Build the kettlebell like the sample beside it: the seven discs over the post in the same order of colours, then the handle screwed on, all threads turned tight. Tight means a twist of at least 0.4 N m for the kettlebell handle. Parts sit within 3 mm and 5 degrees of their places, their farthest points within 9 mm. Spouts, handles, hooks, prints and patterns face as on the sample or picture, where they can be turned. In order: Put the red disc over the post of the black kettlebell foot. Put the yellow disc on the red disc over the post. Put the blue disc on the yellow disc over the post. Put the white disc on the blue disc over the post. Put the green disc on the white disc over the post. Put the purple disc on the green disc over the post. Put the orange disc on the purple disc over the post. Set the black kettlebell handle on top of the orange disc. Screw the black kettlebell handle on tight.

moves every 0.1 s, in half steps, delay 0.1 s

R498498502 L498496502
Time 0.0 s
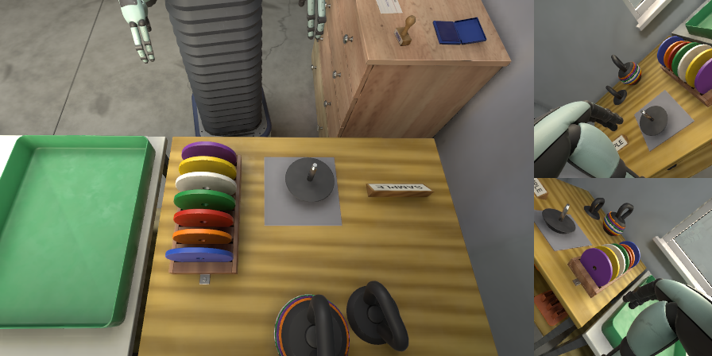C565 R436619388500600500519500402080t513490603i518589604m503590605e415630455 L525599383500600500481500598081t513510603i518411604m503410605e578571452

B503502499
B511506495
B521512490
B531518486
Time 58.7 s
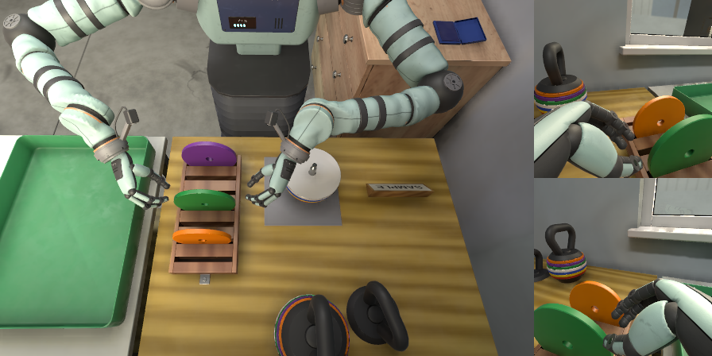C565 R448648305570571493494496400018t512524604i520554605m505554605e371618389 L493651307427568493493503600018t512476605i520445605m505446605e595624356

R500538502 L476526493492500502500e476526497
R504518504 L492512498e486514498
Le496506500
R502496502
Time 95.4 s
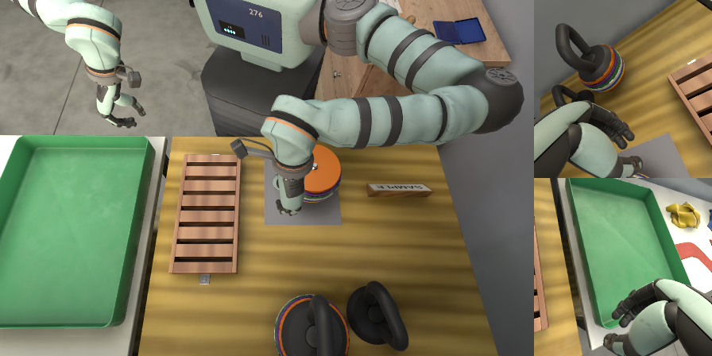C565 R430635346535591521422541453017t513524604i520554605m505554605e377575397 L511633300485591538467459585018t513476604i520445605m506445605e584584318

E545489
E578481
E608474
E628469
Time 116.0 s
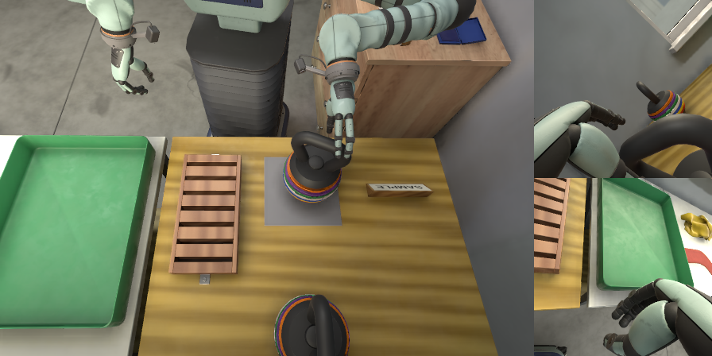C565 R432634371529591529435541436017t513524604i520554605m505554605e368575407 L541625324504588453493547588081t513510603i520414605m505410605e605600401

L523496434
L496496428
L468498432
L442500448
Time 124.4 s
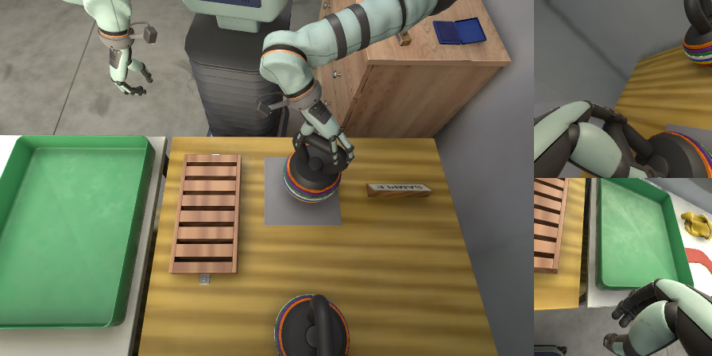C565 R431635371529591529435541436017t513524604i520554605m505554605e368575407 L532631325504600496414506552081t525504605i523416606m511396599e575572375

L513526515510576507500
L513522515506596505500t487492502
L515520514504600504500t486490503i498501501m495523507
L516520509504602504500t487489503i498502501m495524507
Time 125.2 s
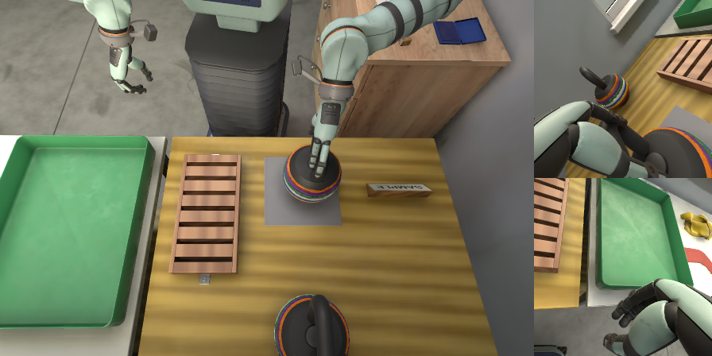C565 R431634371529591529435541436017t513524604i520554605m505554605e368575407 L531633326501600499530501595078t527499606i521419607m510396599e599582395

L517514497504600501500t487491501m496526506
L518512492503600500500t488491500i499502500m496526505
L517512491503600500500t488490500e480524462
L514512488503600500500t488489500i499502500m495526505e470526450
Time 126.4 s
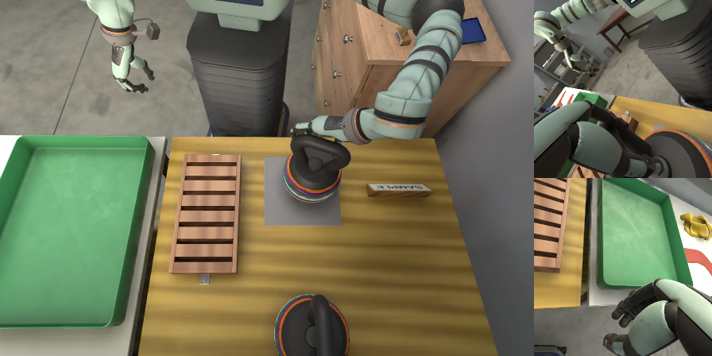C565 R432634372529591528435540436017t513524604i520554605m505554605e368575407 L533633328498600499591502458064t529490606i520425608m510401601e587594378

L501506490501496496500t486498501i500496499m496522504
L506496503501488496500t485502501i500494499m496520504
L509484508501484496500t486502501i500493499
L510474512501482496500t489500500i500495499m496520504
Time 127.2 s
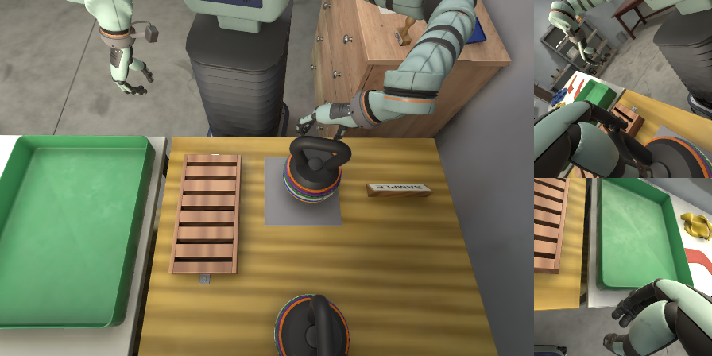C565 R432634371529591529435541436017t513524604i520554605m505554605e368575407 L534626331500600501597500477054t515487607i520422607m506420605e593589384

L492470479500464500500t499522498i500492498m499492500
L491486483500466500500t499522498
L494496492499480499500
hold
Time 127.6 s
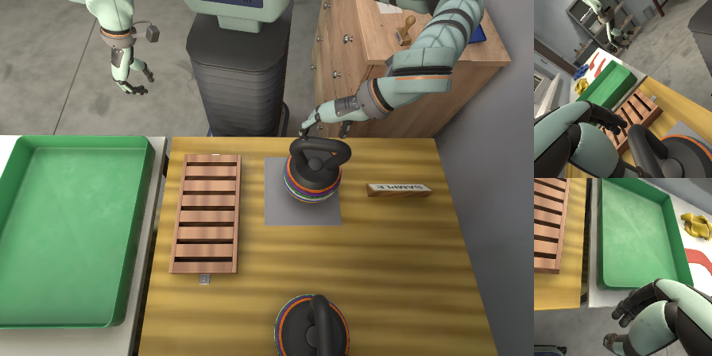C565 R432634371529591529435541436017t513524604i520554605m505554605e368575407 L533620326500600500600500505072t513502605i520417606m505417606e594586386

hold
L499498501500496500500
L499498499500486500500
L500498500500450500500
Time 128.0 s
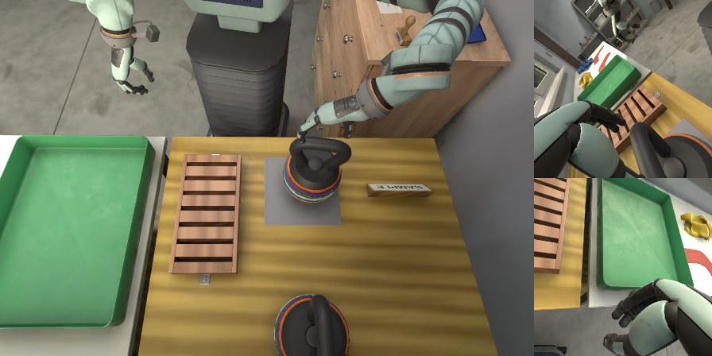C565 R432634371529591529435541436017t513524604i520554605m505554605e368575407 L533620326500600500600500509077t513505605i520416606m505416605e594586387

L500498503499420501500
L502496504499444501500
L500494503499480501500
hold
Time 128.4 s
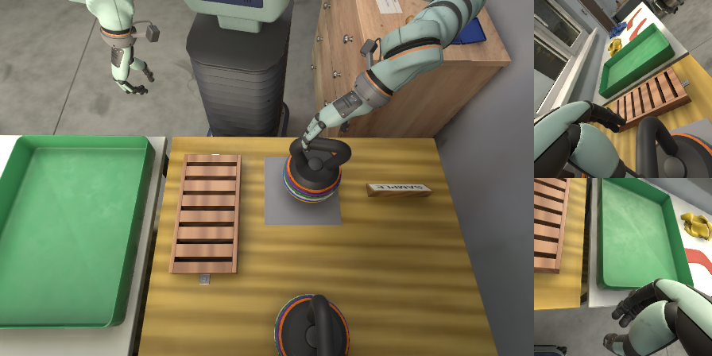C565 R432634371529591529435541436017t513524604i520554605m505554605e368575407 L533620326500600500588500547077t513506605i520416606m505416605e598583393

hold
hold
hold
L500500506500488500500
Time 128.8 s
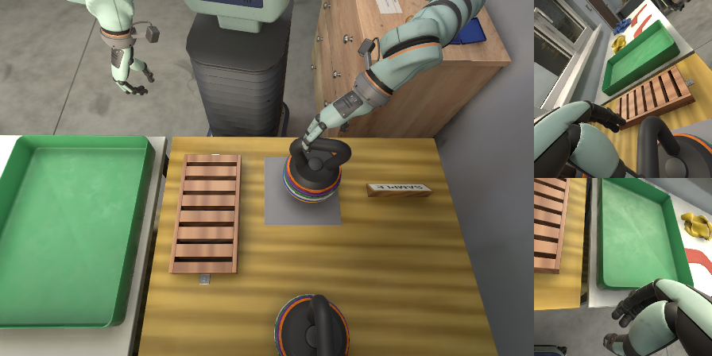C565 R432635371529591529435541436017t513524604i520554605m505554605e368575407 L533620325500600500588500548077t513506605i520416606m505416605e598583393

L500508506500474500500
L500520506500470500500
L500534503500472500500
L499546501499482499500
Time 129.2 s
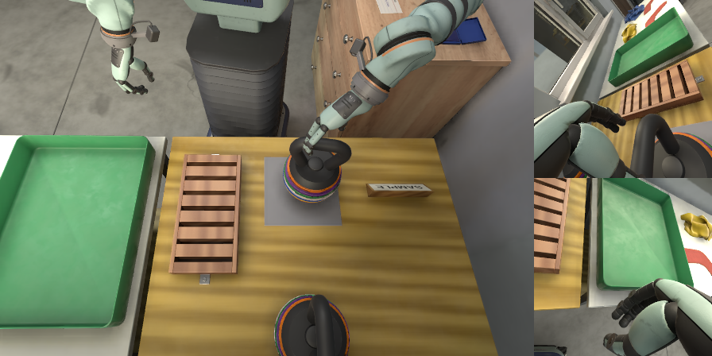C565 R432634371529591529435541436017t513524604i520554605m505554605e368575407 L533624326500600500577500563077t513506605i520416606m505416605e600583396

L500552503499496499500
L500542503500512500500
L499526501500526500500
L497510503500542500500
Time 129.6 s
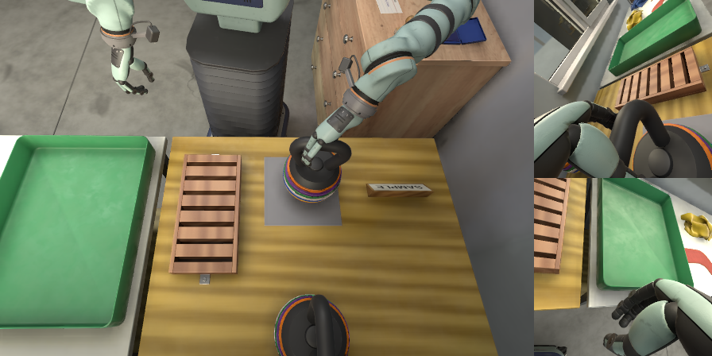C565 R432634371529591529435541436017t513524604i520554605m505554605e368575407 L534634326500600500578500562077t513506605i520416606m505416605e600586395

L497500503501558499500
L497496503500566500500
L496496504500566500500i501500500e473518458
L497498503500566500500
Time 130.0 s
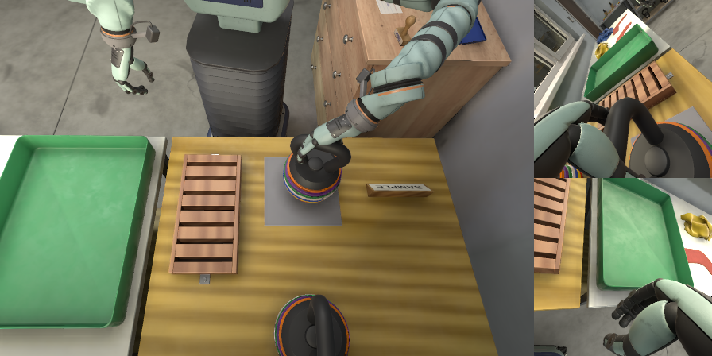C565 R432634371529591529435541436017t513524604i520554605m505554605e368575407 L533635326500600500596500529078t513506605i519415605m505416605e598590390

L497498506499568499500
L497498509499568499500t493498500i504503501
L497498509499568499500t491498500
L500498506499546499500t488498501i507505502
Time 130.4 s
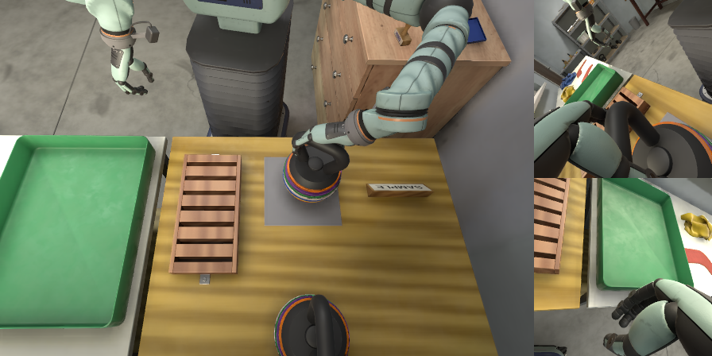C565 R432635371529591529435541436017t513524604i520554605m505554605e368575407 L532635326500600501597500476081t524507604i513413604m504415605e589594380

Lt485498501i508505502
Lt483498500i508505501
Lt482496500i508506501
L500500503500508500500t482493501i508507502
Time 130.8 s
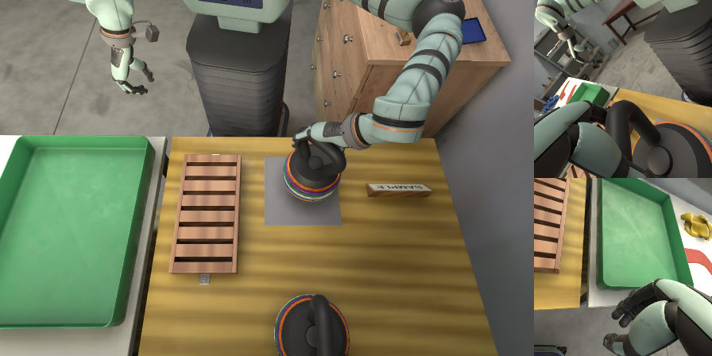C565 R432634371529591529435541436017t513524604i520554605m505554605e368575407 L533635326500600500594500466081t520510603i516414604m505415605e588594379

Lt484492501
Lt484492500i508506502
Lt482491499i508507502
Lt483491499i507508502
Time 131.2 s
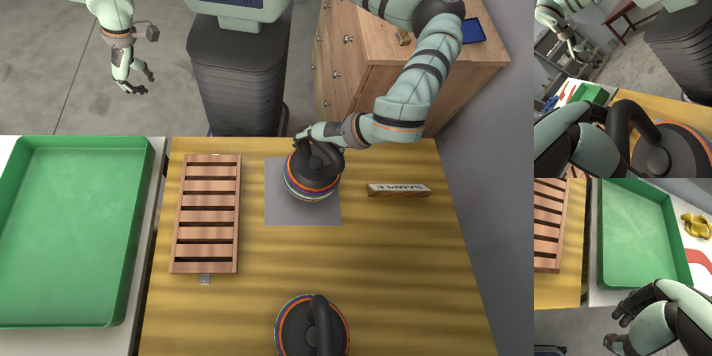C565 R432634371529591529435541436017t513524604i520554605m505554605e368575407 L533635326500600500594500465081t514508604i520414605m505415605e588595379

Lt485492499
Li504508502
Li502508502
hold
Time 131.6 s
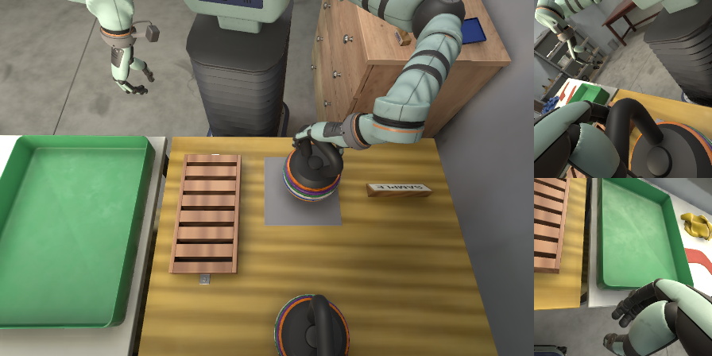C565 R432634371529591529435541436017t513524604i520554605m505554605e368575407 L533635326499600500594501465077t509504604i524415605m505415605e588595379

L501498501499494499500t492495499
L500498503499478499500t493496500i500507501
L502498504500470497500t496498500
L502492504500470500500t500499500i499502500
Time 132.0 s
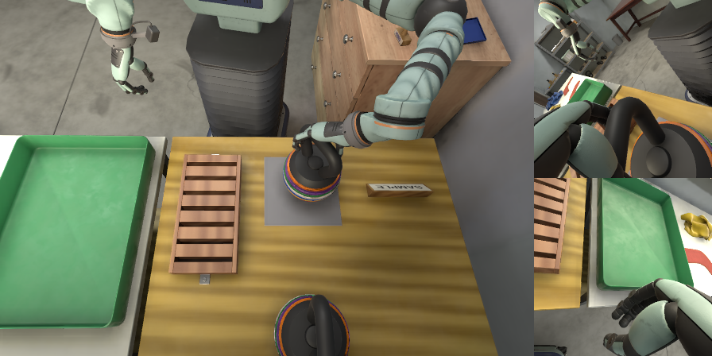C565 R432635371529591529435541436017t513524604i520554605m505554605e368575407 L533635326500600500597500476071t502502604i525421607m505415605e591594382

L500466506500468500500t504500501i497497500
L499440504500464500500t509504501i496494499e511466518
L499432501500464500500t509504501
L500438503500462500500t507503500i498496499
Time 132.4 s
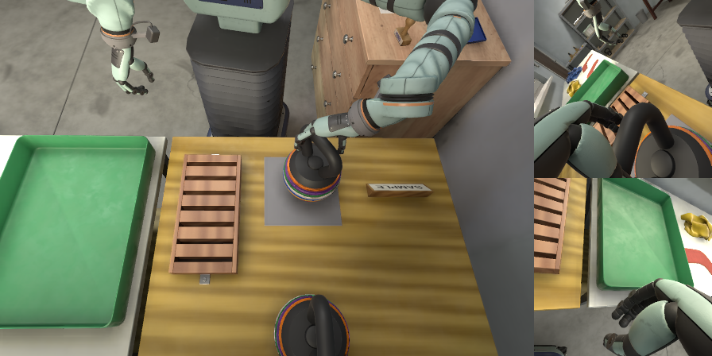C565 R432634371529591529435541436017t513524604i520554605m505554605e368575407 L533627326500600500600500502074t507504605i521418606m505415605e595588387

L501462501500438500500
L503486500499410499500
L503496503499398499500
L502496507499396501500
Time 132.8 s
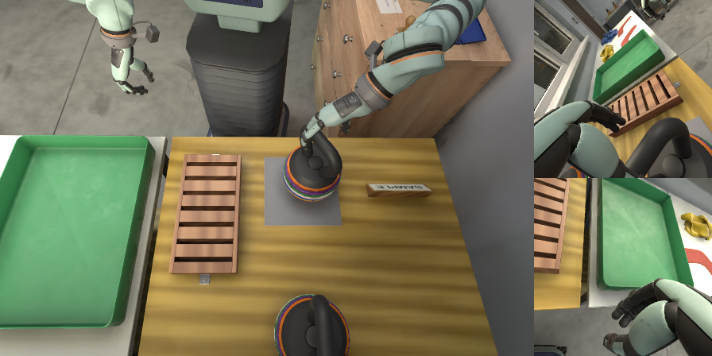C565 R432635371529591529435541436017t513524604i520554605m505554605e368575407 L534621326501600500584499554077t512505605i520415605m505415605e599582395

L500496506499396501500
L500496503499396501500
L500496503500394500500
L500496503500394500500
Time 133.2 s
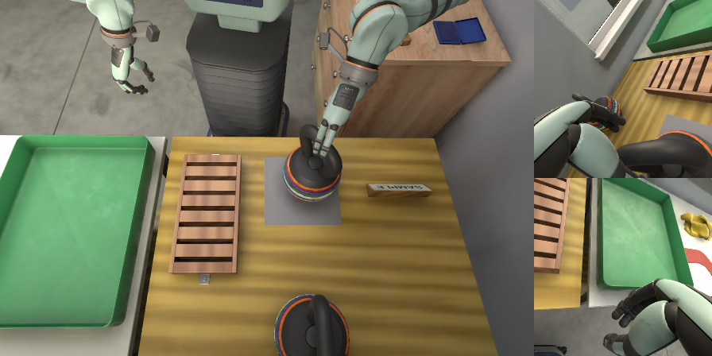C565 R432634371529591529435541436017t513524604i520554605m505554605e368575407 L534621327500600500530500595078t512505604i520415605m505415605e599579396

L500496503499394499500e448480441
L499496504500394497500
L497496506500394497500
L497496506500398497500
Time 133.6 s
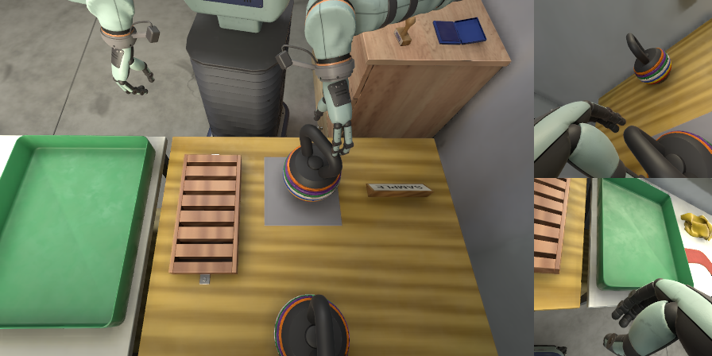C565 R432634371529591529435541436017t513524604i520554605m505554605e368575407 L534621328499600500443499582078t512505604i520415605m505415605e585573382

L496496504500416497500e417434469
L496498504503436497500e409402495
L499496504501444499500e399390512
L502494504499448499500e396410515
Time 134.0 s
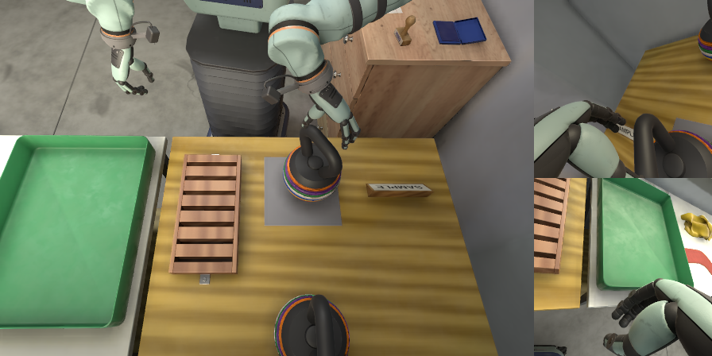C565 R432635371529591529435541436017t513524604i520554605m505554605e368575407 L533621328500600501407499536078t512505604i520415605m505415605e566554380

L503508503499456499500e410446506
L504530501500468500500e428478493
L503550500500484500500e451502482
L503562503e471518476
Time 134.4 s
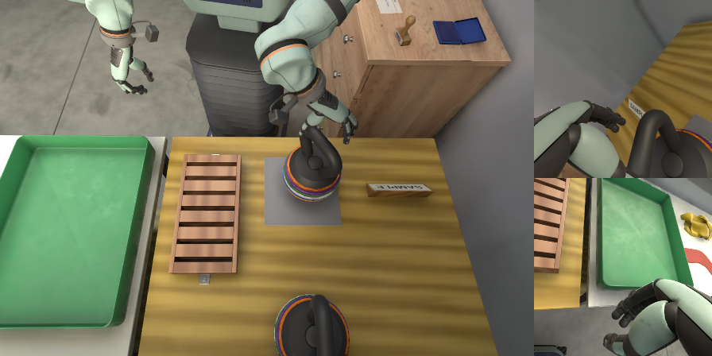C565 R432634371529591529435541436017t513524604i520554605m505554605e368575407 L534626328500600500400500507078t512505604i520415605m505415605e551546380

L503546503500514500500e494518483
L503522503500530500500e514512494
L502506504500540500500e535512500
L502498504500544500500e554520501
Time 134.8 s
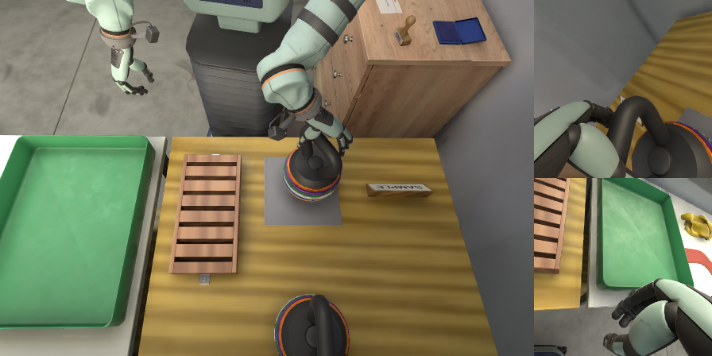C565 R432635371529591529435541436017t513524604i520554605m505554605e368575407 L534635328500600500402500521078t512505604i520415605m505415605e554549379

L501498501500534500500
L501498501500520500500
L501498501500514500500e520512499
L501498501500514500500
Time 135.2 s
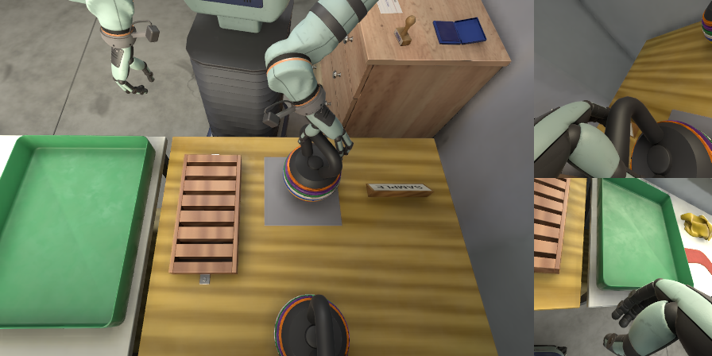C565 R432634371529591529435541436017t513524604i520554605m505554605e368575407 L534635328500600500409500541079t514506604i520415605m505415605e559551380

L500498503500514500500i501501500e523516496
L500498503500514500500t496499500
L501498501500514500500t495499500i502502500
L501498501500516500500t493498500i503501500
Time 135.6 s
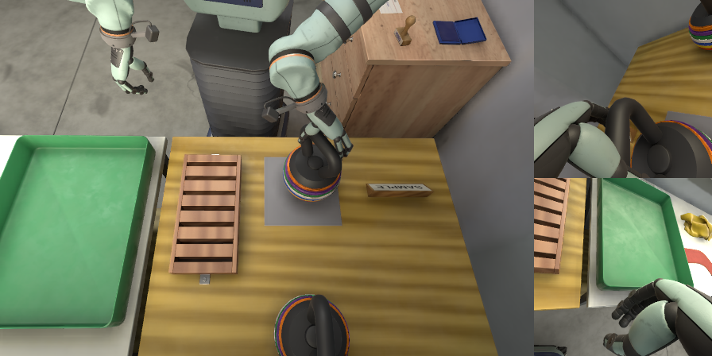C565 R432634371529591529435541436017t513524604i520554605m505554605e368575407 L534635328500600500414500550079t517507604i518415605m505415605e565553380

L500498503500516500500i503501501
L500498503500516500500t492497500i504501501
L501498501500518500500t491497500
L500498503500518500500t490497500i504505501
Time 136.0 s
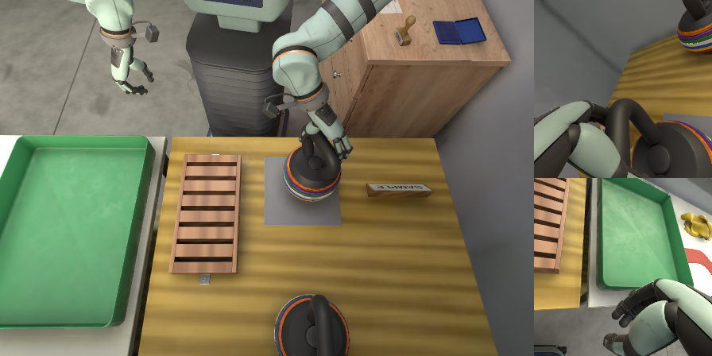C565 R432634371529591529435541436017t513524604i520554605m505554605e368575407 L534635328501600500419500558080t517507604i518413605m505415605e568554381

L499498504500518500500t489496500i504505501e524518501
L500498503500518500500t489496500
L500498503500518500500t489496500i505504501e524520501
L500498503500518500500t488496500
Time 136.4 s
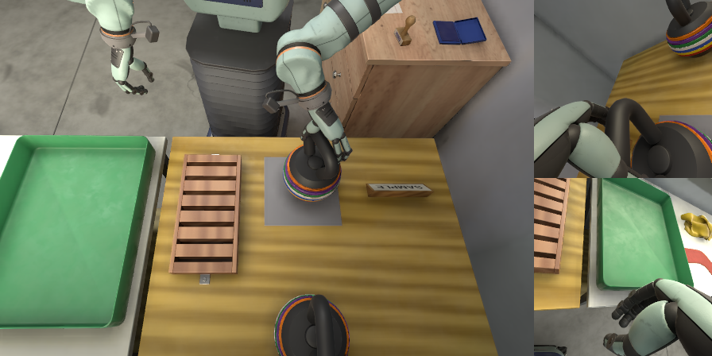C565 R432634371529591529435541436017t513524604i520554605m505554605e368575407 L534635328501600500425501566079t515507604i519415605m505415605e572557381

L499498501500518503500
L500498503500518503500t488495500
L500498503500520500500i505504502
L500498503501520499500t488494500
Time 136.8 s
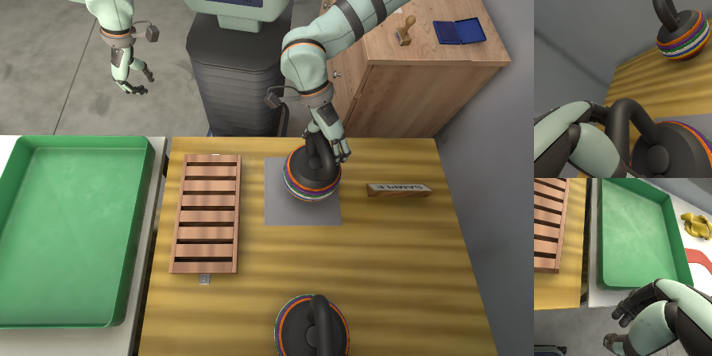C565 R432634371529591529435541436017t513524604i520554605m505554605e368575407 L534635328500600500431500573080t514507604i520415605m505415605e575559382

L500498503500520500500i505506502
L499498504500520500500i504510503
L499498504500520500500t488492501i504511503
L499500504501520501500t487491501i504511503
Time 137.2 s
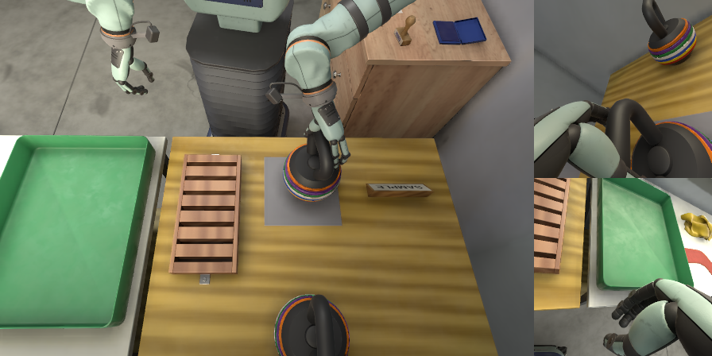C565 R432635371529591529435541436017t513524604i520554605m505554605e368575407 L534635327501600499439501579081t514509604i520411604m505415605e578560384

L499500504501522501500t487489501i504512502
L499500504501522499500t486487502i504512502
L499500504501522499500t486487501
L499500501501522501500t486487501i505509502
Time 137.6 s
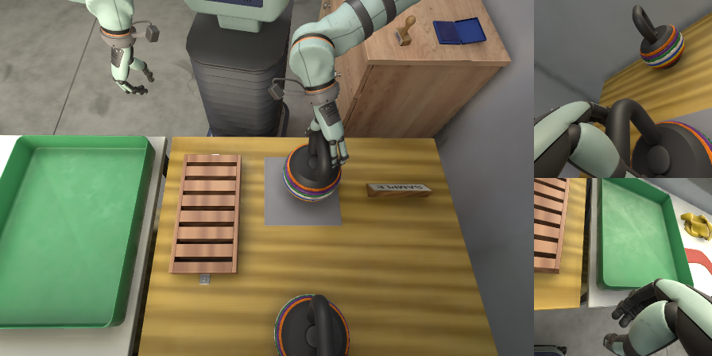C565 R432634371529591529435541436017t513524604i520554605m505554605e368575407 L534635327501600500447501585081t515509604i519416605m505415605e581561385

L500500500500522500500t486486501i505509502
L499498501500522500500t487485501
L499498501500522500500
L499498501500522500500t486487500i506509502
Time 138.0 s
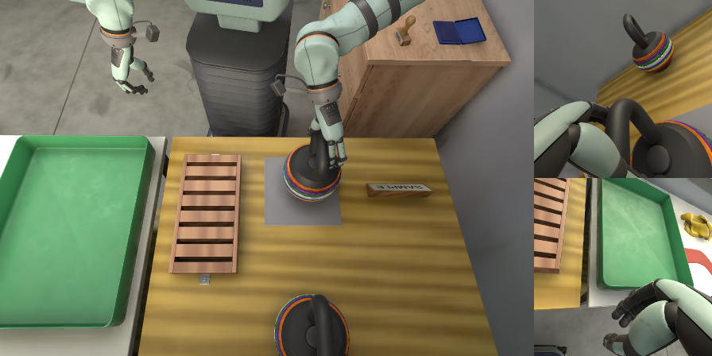C565 R432634371529591529435541436017t513524604i520554605m505554605e368575407 L534635327500600500455500589078t514506605i519416605m505415605e583563386

L500498503500522500500
L499498501500524500500t486489500i506509502
L499498501500524500500
L497498503500522500500t486490500
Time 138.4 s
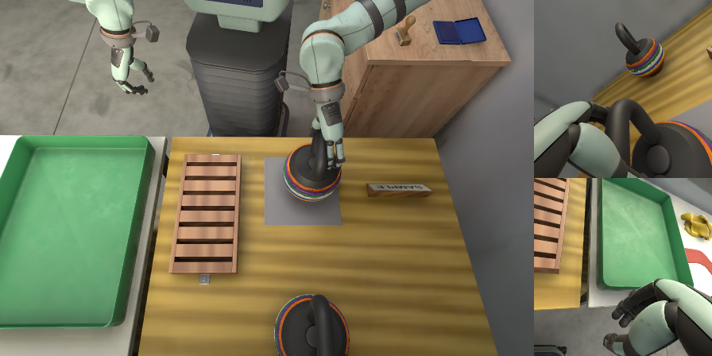C565 R432634371529591529435541436017t513524604i520554605m505554605e368575407 L535635327500600499464501593077t515505605i519416605m505415605e586564388

L497498503501522499500
L497498503501522499500t486490500
L497498503500518500500t486491500i507509502
hold
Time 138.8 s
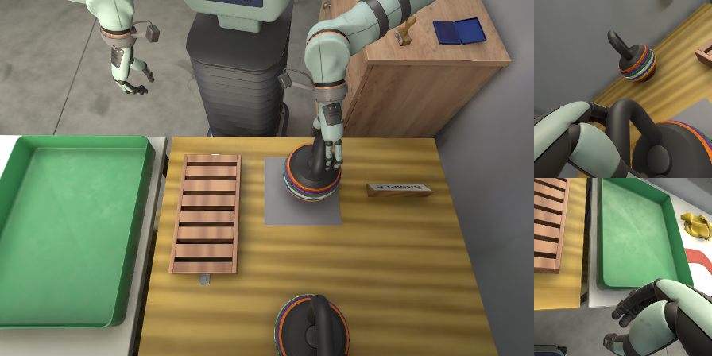C565 R432634371529591529435541436017t513524604i520554605m505554605e368575407 L535635327500600499473501596077t515505605i519416605m505415605e587565389

hold
hold
Li504509502
L499498504t490492501
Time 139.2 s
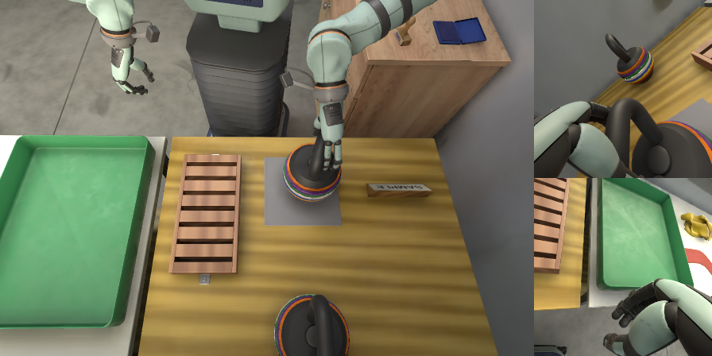C565 R432634371529591529435541436017t513524604i520554605m505554605e368575407 L534635327500600499474501597077t511505604i522416605m505415605e588565389

hold
L499498504503510500500i502509502
L499498504501516501500t492490501
L500500503500518500500i501509502
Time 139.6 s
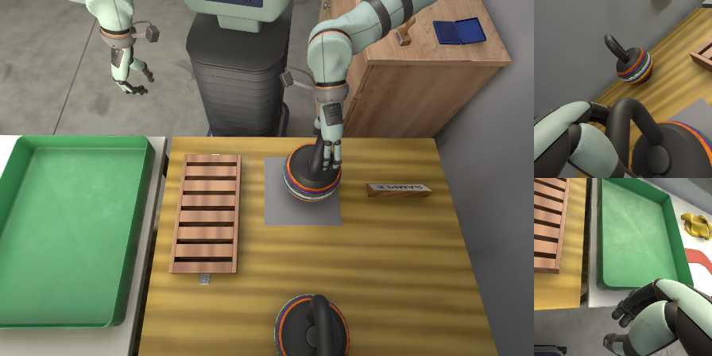C565 R432634371529591529435541436017t513524604i520554605m505554605e368575407 L534635327500600500476500597079t511507604i522415605m505415605e589566390

L500500503500518500500t493489501
L499498504501520499500
L497500503501520499500
L497500503500520500500i503510502
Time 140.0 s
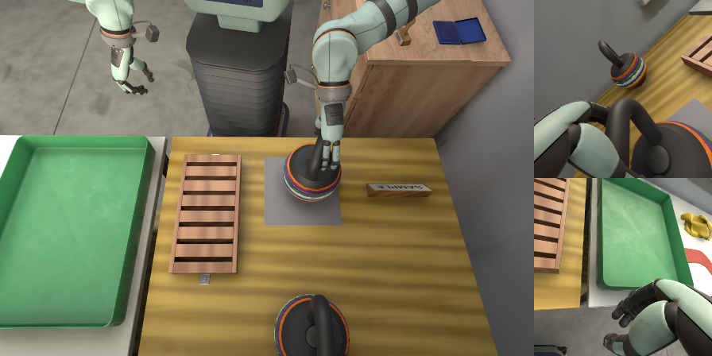C565 R432634371529591529435541436017t513524604i520554605m505554605e368575407 L534635327500600500486500599078t513505605i520415605m505415605e590567391

L499498504500520500500
L499498504501520499500t490491501
L497500503501522499500
L497500503500522500500
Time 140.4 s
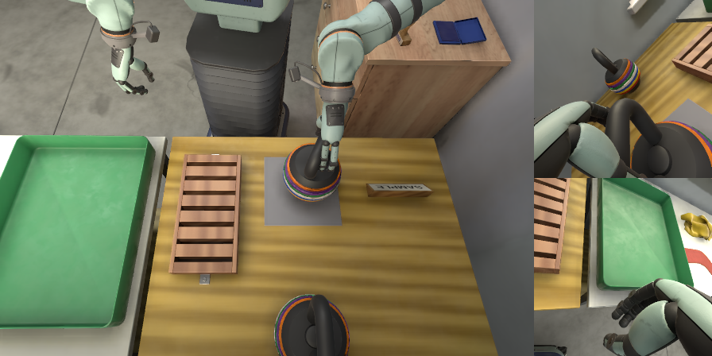C565 R432635371529591529435541436017t513524604i520554605m505554605e368575407 L534635327500600500494500600077t514506605i519416605m505415605e592568392

L499500504500520500500t488489501
L497500503501520499500t487488501
L497500503501522499500
L497500503500522500500t487487501i505509503
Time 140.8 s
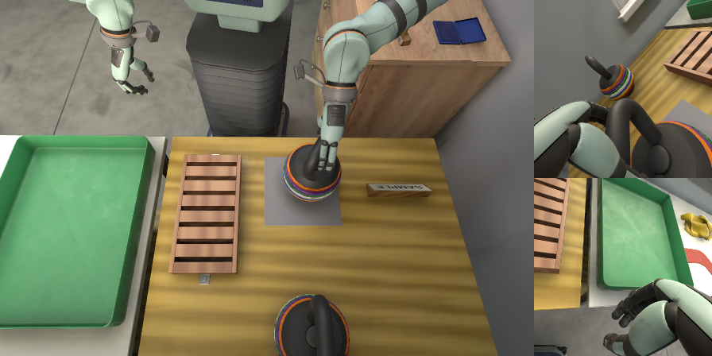C565 R432634371529591529435541436017t513524604i520554605m505554605e368575407 L534635327500600500504500600079t515507604i518416605m505415605e593569394

L497500503500522500500t486487501
L497500503500522500500i506510503
L497500506500522500500i506514503
L497500506501522499500t486485501i506516504
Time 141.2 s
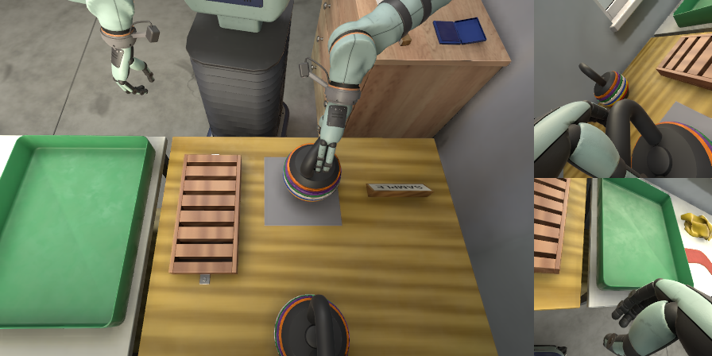C565 R432634371529591529435541436017t513524604i520554605m505554605e368575407 L534634326499600499514501599081t515509604i519411604m505415605e595570395

L499500504501522499500t486484501i506516503
L499500504500522497500
L497500506500522497500t486485500i506516503
L496500504501524499500t487486500i506513502
